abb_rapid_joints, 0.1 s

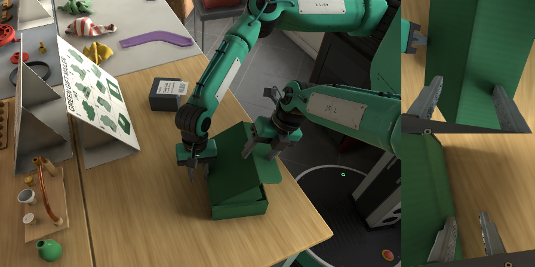R joints 97 6 -117 62 118 -62 -41, 709 29 65, 0 20 -98, 100 -3 -1, 30. L joints 124 20 -125 116 89 -57 0, 548 56 175, 35 -1 -94, -94 3 -35, 65. Torso joints 590. Base. Camera 746 473 798, -7 -64 -77, -99 15 -3
T_ROB_R: MoveAbsJ [97.0,5.8,-117.4,61.6,118.0,-61.6,-41.1], vmax, fine, tool0;
T_ROB_R: g_MoveTo 30.0;
T_ROB_L: MoveAbsJ [124.3,20.0,-124.9,115.7,89.1,-56.7,0.2], vmax, fine, tool0;
T_ROB_L: g_MoveTo 65.0;
Set_torso [589.7];
Set_base [0.0,0.0,0.0];

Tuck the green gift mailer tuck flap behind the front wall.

T_ROB_R: MoveAbsJ [96.9,5.8,-117.4,61.5,118.0,-61.6,-41.1], vmax, fine, tool0;
T_ROB_R: g_MoveTo 30.1;
T_ROB_L: MoveAbsJ [122.0,19.6,-125.1,113.1,89.9,-56.4,-2.0], vmax, fine, tool0;
T_ROB_L: g_MoveTo 65.1;
